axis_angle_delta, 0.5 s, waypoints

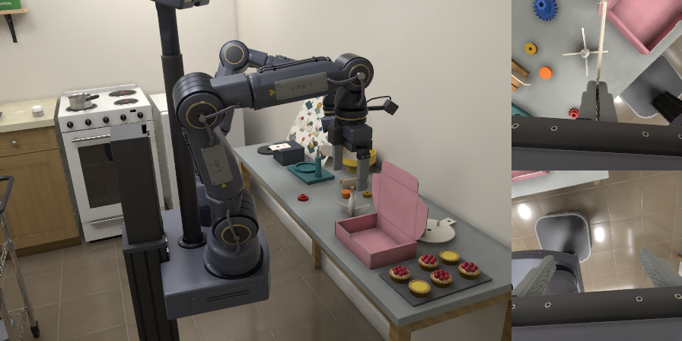R 300 -329 381, 0 0 -100, 0 -100 0, 110. L 497 154 251, 12 -13 -98, -74 -68 0, 2. Base. Camera -111 -1188 786, 21 90 -38, 97 -25 -5

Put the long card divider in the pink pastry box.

right position: 0.0 0.0 0.0; rotation: -0.01 -1.00 0.01 0.1
left position: -0.5 -18.5 -7.6; rotation: -0.01 0.00 -1.00 30.0; gripper: 0.0
base: 0.0 0.0 0.0
